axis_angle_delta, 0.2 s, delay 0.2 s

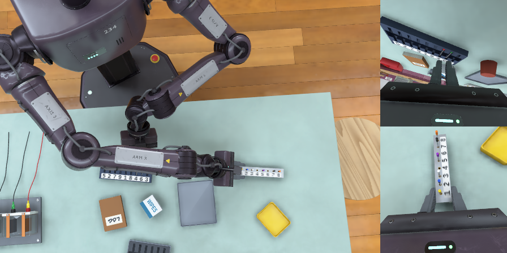R 620 198 20, 35 56 -75, 85 -53 0, 30. L 432 -84 50, 59 -39 -71, 36 91 -20, 7. Base. Camera 585 13 1332, -14 8 -99, 48 87 1

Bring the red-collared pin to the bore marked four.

right position: 0.0 0.0 0.0; rotation: 0.66 -0.73 -0.17 0.3; gripper: 0.1
left position: 0.9 -1.9 -0.9; rotation: 0.57 -0.39 -0.73 16.2; gripper: 0.9
base: 0.0 0.0 0.0
